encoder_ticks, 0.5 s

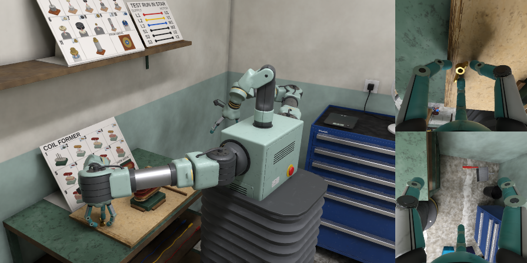R joints 100 72 -86 133 -141 114 -51, 430 -355 206, 39 -14 -91, -28 -96 2, 142, tips 0 -82 147, 71 41 147, -71 41 147. L joints 92 63 -108 101 -118 88 -29, 463 388 33, 0 0 -100, 74 -67 0, 40, tips 0 28 146, 24 -14 146, -24 -14 146. Torso joints 390. Camera -520 998 878, 59 -71 -39, -76 -65 1
3184,2862,1066,3566,446,3347,1465,142,0,-82,147,71,41,147,-71,41,147,3091,2764,820,3196,705,3045,1713,40,0,28,146,24,-14,146,-24,-14,146,390

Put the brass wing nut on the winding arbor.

3184,2862,1066,3566,446,3347,1465,142,0,-82,147,71,41,147,-71,41,147,3088,2763,821,3193,707,3043,1713,17,0,17,146,14,-8,146,-14,-8,146,390
